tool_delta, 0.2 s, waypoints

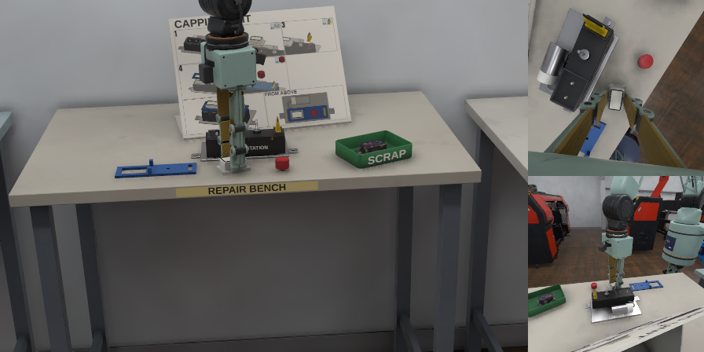R -92 664 1790, 0 100 0, 40 0 -92, 43. Camera 702, -1 37 93, 100 4 0

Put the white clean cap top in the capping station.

R500500502500500500500
